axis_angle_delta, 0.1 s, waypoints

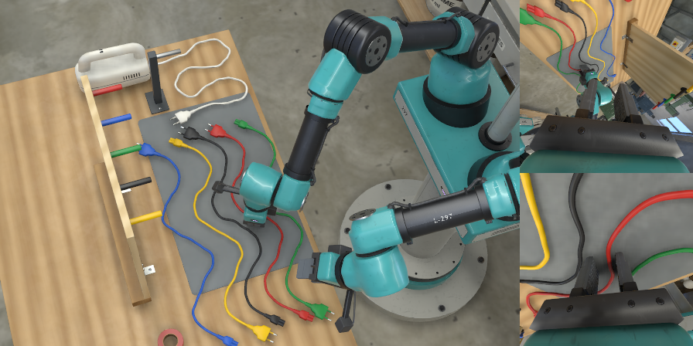R 653 29 12, 0 -1 -100, -47 -88 1, 30. L 640 291 306, 47 -42 -77, 76 -25 60, 30. Camera 957 691 1676, -19 -41 -89, -95 31 5

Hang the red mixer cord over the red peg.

right position: 0.0 0.0 0.1; gripper: 0.0
left position: 0.0 0.0 0.0
